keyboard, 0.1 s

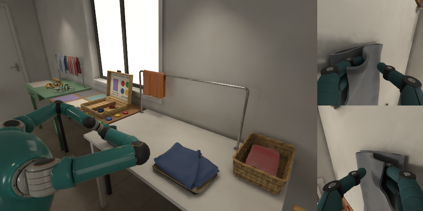R -169 639 932, 46 70 54, -46 71 -53, 15, tips 0 -16 146, 12 16 147, -12 15 146. L -314 640 1064, 45 71 55, 47 -71 53, 26, tips 0 23 146, 12 -21 146, -12 -21 146. Base. Camera 695, 0 36 93, 100 0 0

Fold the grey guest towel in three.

R> z20 L> z9 middle 0 1 0
